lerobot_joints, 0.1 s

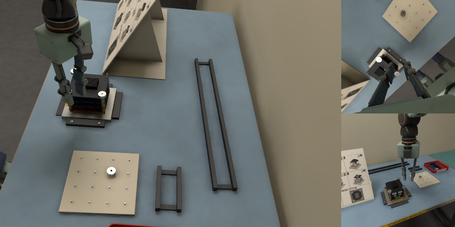R joints -7 3 3 115 0 62 43, 404 64 123, 0 0 -100, -55 -83 0, 28. Torso joints 225. Base. Camera 585 -499 675, 6 68 -73, 100 1 9
{"j1.pos": -6.7, "j2.pos": 3.3, "j3.pos": 3.0, "j4.pos": 114.7, "j5.pos": -0.1, "j6.pos": 62.0, "j7.pos": 43.4, "grip.pos": 21, "t1.pos": 224.6, "forward.pos": 0.0, "left.pos": 0.0, "turn_left.pos": 0.0}

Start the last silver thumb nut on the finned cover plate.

{"j1.pos": -2.9, "j2.pos": 6.2, "j3.pos": 1.8, "j4.pos": 111.4, "j5.pos": -0.1, "j6.pos": 62.5, "j7.pos": 15.4, "grip.pos": 21, "t1.pos": 224.6, "forward.pos": 0.0, "left.pos": 0.1, "turn_left.pos": 0.0}
